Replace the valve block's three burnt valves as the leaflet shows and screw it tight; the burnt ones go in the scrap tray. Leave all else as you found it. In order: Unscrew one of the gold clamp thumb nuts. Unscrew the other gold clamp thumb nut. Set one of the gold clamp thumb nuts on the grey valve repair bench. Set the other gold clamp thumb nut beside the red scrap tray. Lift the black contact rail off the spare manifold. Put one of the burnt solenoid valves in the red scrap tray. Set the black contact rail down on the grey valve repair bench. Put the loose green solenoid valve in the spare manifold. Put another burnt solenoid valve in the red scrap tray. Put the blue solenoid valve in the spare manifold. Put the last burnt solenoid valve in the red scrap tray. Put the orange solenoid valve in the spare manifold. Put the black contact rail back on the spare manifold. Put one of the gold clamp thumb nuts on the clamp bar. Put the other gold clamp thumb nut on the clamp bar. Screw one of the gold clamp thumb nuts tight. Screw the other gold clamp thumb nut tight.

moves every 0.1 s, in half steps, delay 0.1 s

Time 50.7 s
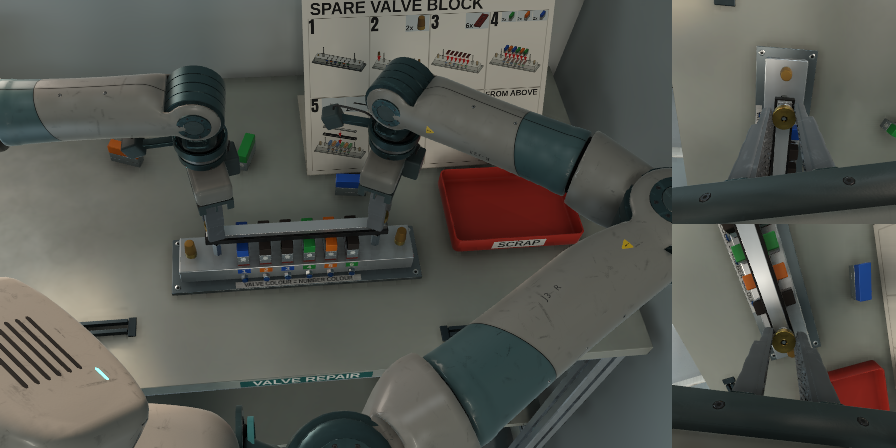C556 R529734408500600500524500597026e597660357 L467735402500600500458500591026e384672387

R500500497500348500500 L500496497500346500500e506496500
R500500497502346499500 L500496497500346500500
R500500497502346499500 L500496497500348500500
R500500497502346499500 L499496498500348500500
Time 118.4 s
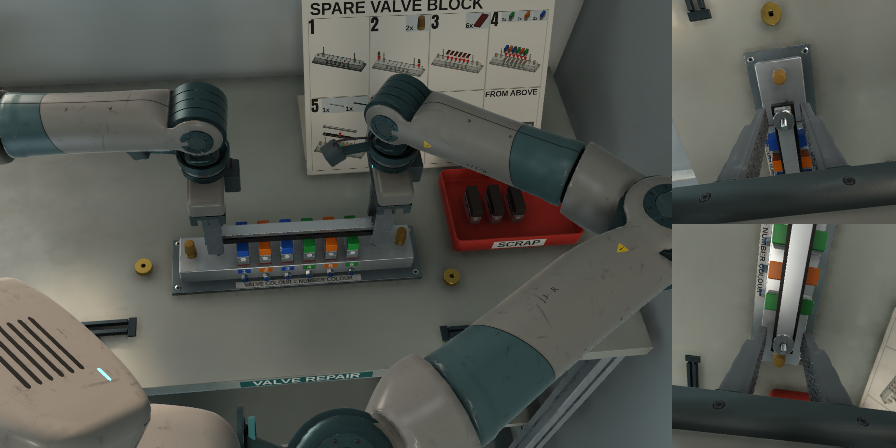C556 R529742408500600500489500599041e597664357 L467741402500600500489500599041e383677387

R499496498 L499496498
R499484498 L499482498
R499468498 L499466498
R497446497e499478498 L499452498
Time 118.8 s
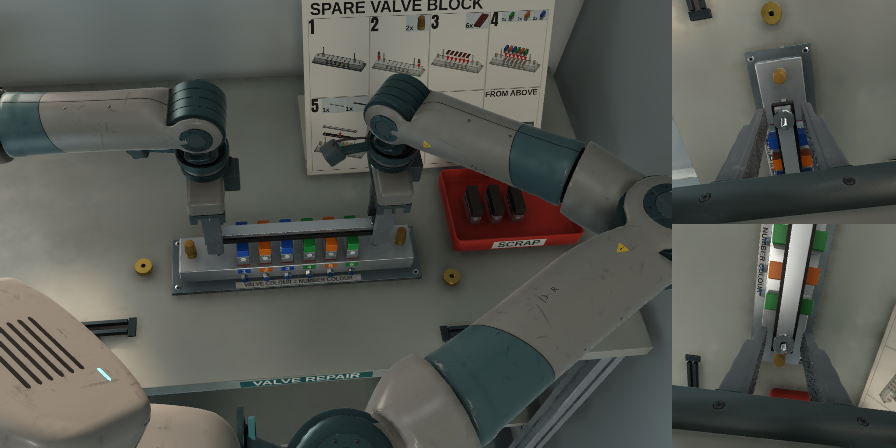C556 R529741408500600500489500599041e597664357 L467740402500600500489500599041e383677387

R502432496e500472494 L495450497500498500500
R512440492500496500500 L482462497500482500500
R531464487500492500500 L465478496500460500500
R565504474500482500500 L441492492500430500500
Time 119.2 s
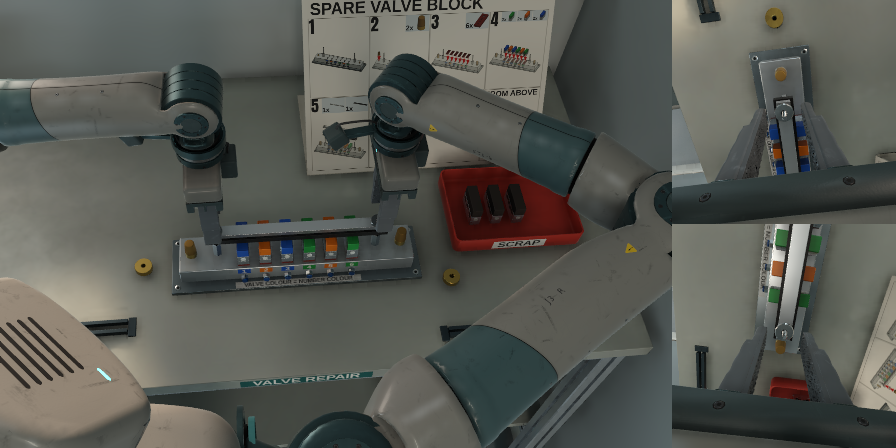C556 R531732408500600500488500599041e597660356 L466733401500600500485500599041e383673387

R597540462500474500500 L421500491500408500500e423498489
R623576453500466500500 L407512487500392500500
R632598451500464500500 L402530486498386501500
R616600457499468498500e544544410 L402558486498382501500
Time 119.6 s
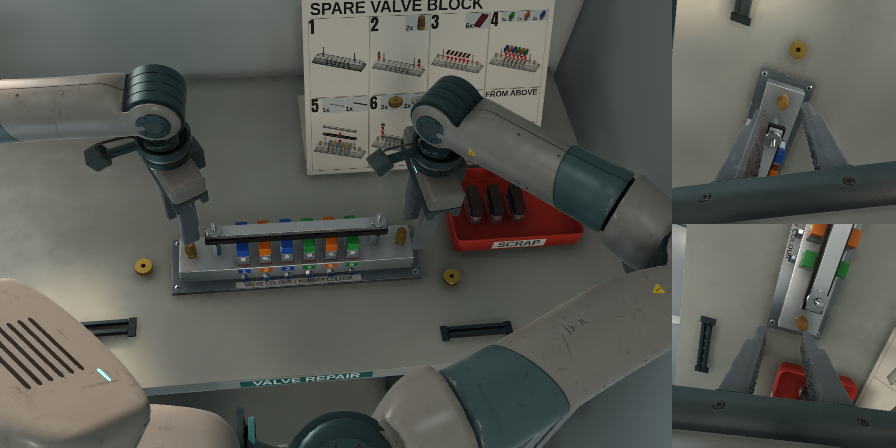C556 R546738403500600501474499597041e605665344 L454734400501600501439500580041e372672386

R591590465500476497500e530532433 L406584488497386500500
R554566477e514514461 L421594491499408498500
R527544488502492499500e507510484 L441590492500434500500
R509522495 L468568496500462500500
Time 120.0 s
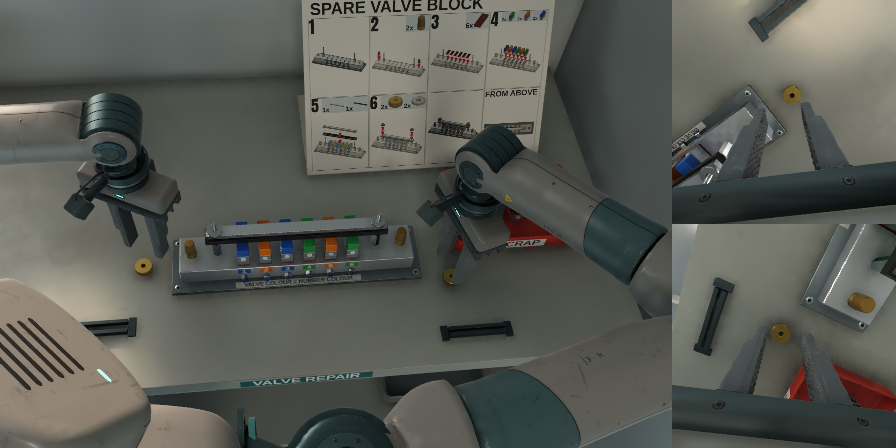C556 R560753398500600500461500592041e611671331 L440747399501600500405501532041e357679382

L485546495
L496524495
hold
hold
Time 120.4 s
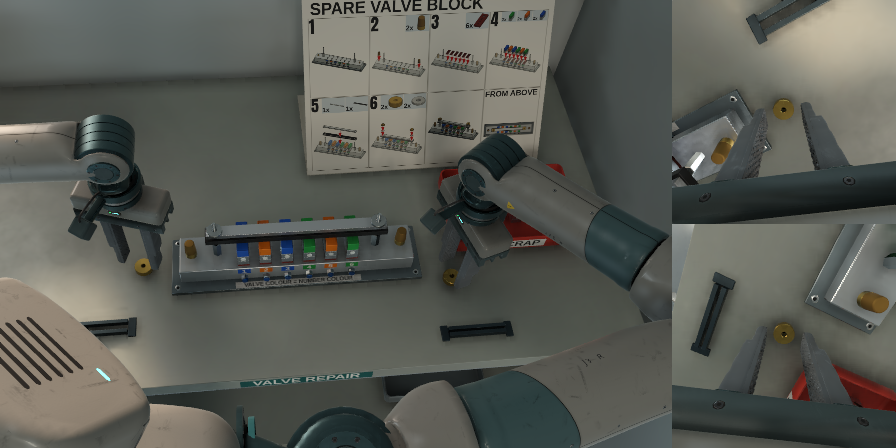C556 R561755397500600501460499592041e612672330 L437754398500600500402500520041e354685380

hold
L499498498
hold
R499500498 L499502498
R499508498 L499510498
R499520498 L499522498
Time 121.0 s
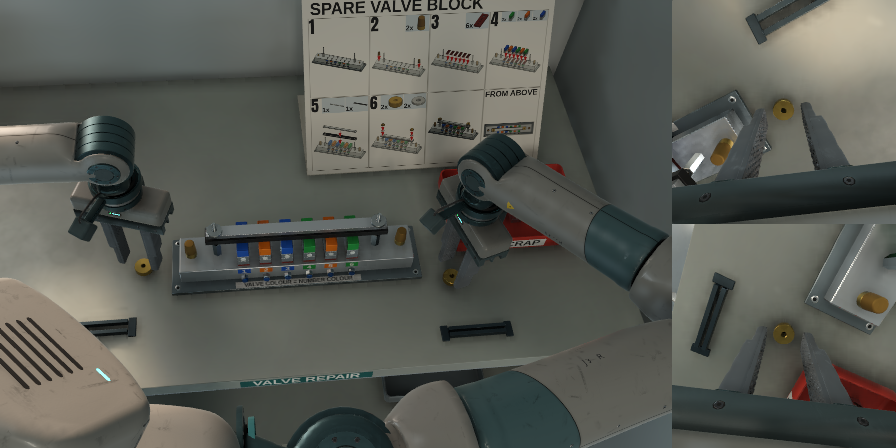C556 R561755397500600501460499592041e612672330 L437755398500600500402500521041e354685380

R499532498 L499532498
R499534498 L500534497
R499528498 L502528499
R500518497 L502518499
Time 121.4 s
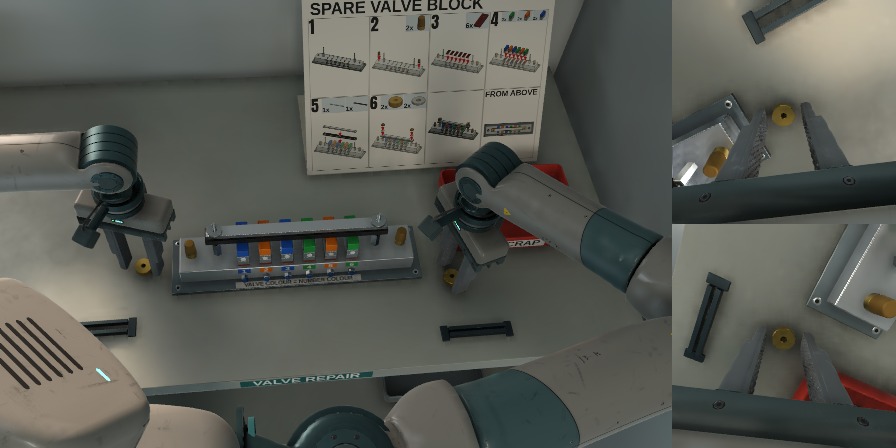C556 R561760398500600500460500592041e611673331 L437760398500600500402500521041e354688380

hold
hold
R499498498
hold
hold
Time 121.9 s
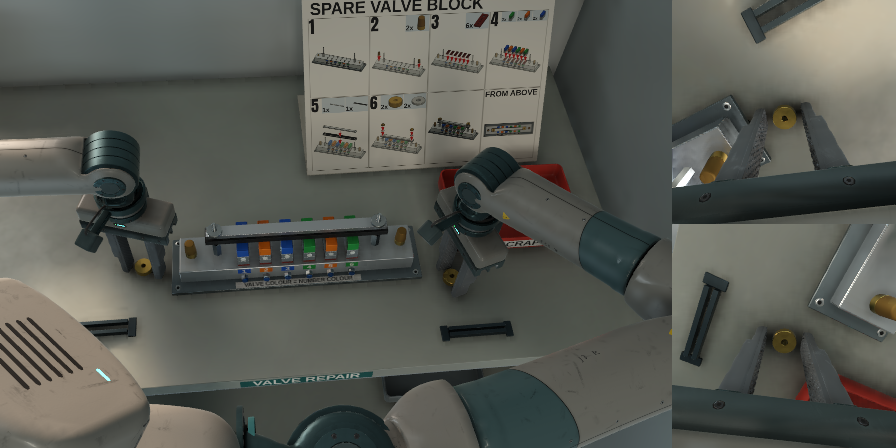C556 R561762398500600501460499592041e611673331 L438762398500600500402500521041e355690380

hold
R497498497499500498475 L497498497500500500475
hold
hold
R499496498
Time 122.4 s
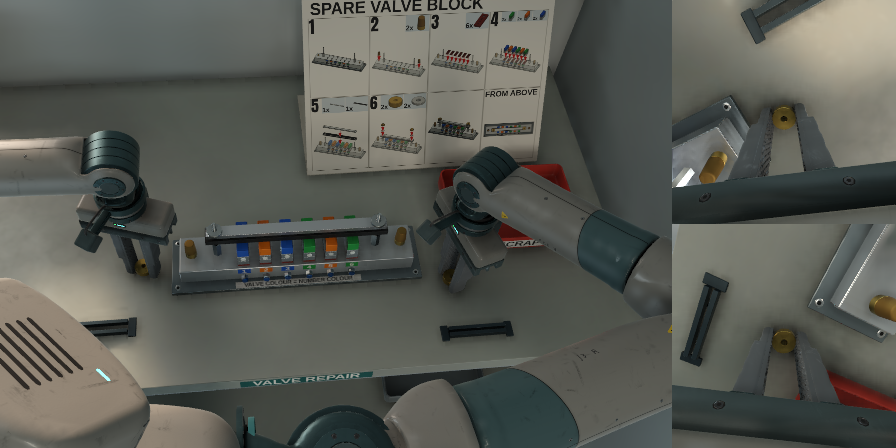C556 R561762397500600500460500592026e611673332 L438762398500600500402500521026e354690380

L499498498
hold
L499496498
R499484498 L499482498
R494468500500494500500 L500462500500498500500
R478438505500470500500 L508426501500486500500
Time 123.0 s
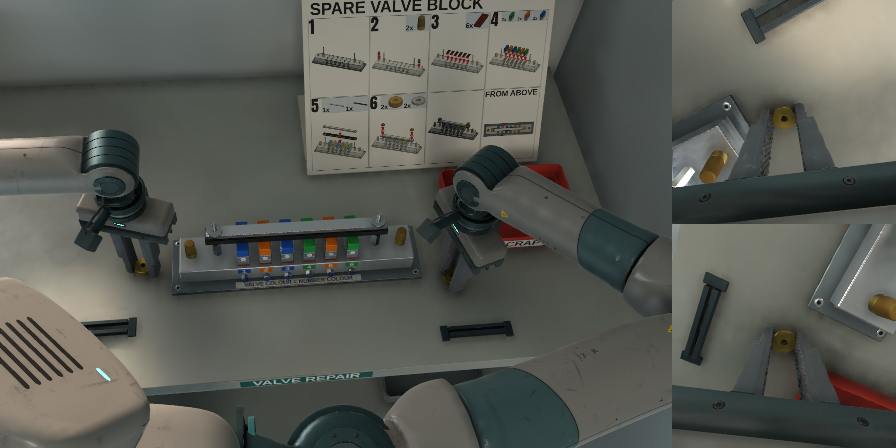C556 R561761398500600500460500592026e611673332 L438761398500600500402500521026e354690380

R459412511500438500500 L521394500500468500500
R436392520500404500500 L548368504500434500500
R423382524500382500500e471458561 L572360504500402500500e575416526
R413378527500368500500e463450574 L590370507500378500500
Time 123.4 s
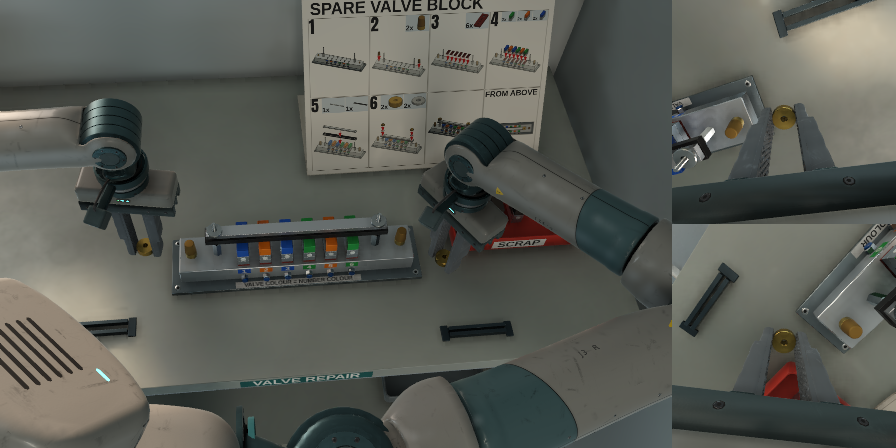C556 R554748400500600500431500572026e610671334 L442744399500600500400500499026e357682382

R411380528500362500500e457448579 L597390507500368500500
R408396528499360498500e454448579 L600426507500364500500
R410418527499362498500 L595458506500368500500
R416456524500374500500 L576488506500392500500
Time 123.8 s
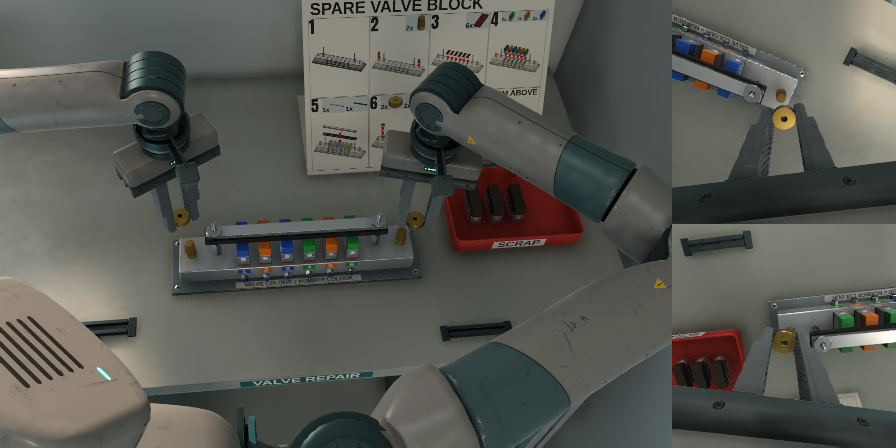C556 R540730405500600500400500505026e604663346 L458728401500600499426499433026e373669386

R429490521500392500500 L554504504502422499500
R451514513500428500500 L530512501502456499500
R473524505500460500500 L514514498
R490518501 L504510499
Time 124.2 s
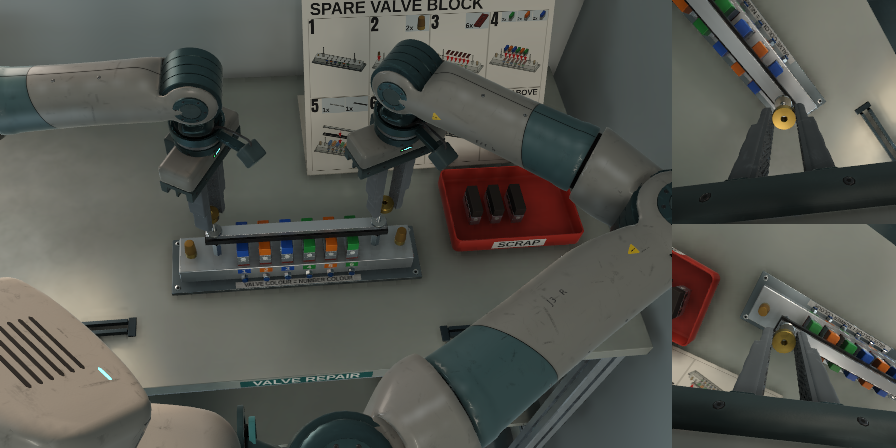C556 R530728408501600499413500451026e597660356 L467728402500600499461499408026e383668387

L500506497
hold
hold
R497498497
